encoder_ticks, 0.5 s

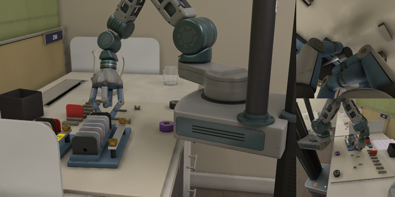R joints 31 -26 35 120 -28 35 166, 487 26 60, -18 40 -90, -92 -40 1, 19, tips 0 -20 158, -17 0 123, 0 18 159, 23 0 94. Torso joints 576. Base. Camera -241 1024 480, 47 -84 -29, -87 -48 -1
2400,1751,2447,3414,1731,2445,3935,19,0,-20,158,-17,0,123,0,18,159,23,0,94,576,0,0,2048

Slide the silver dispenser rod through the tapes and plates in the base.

2394,1745,2433,3434,1731,2434,3942,5,0,-13,155,-25,0,110,0,6,153,23,0,98,576,0,0,2048
